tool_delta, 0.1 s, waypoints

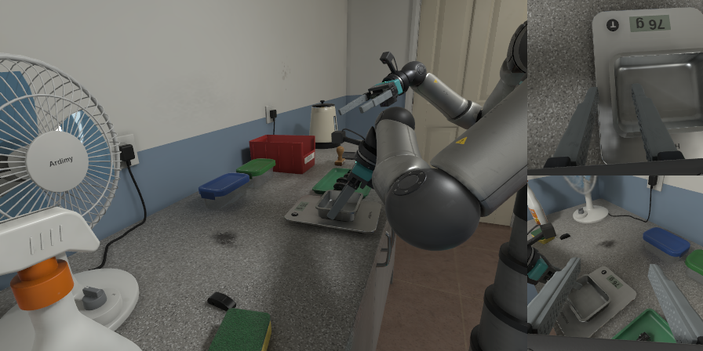R 238 82 792, -86 35 -37, -35 12 93, 80. L 147 288 613, -42 86 29, 45 -9 89, 39. Camera 341, -2 30 95, 100 7 0

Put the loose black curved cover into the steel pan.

L523480458500501499513
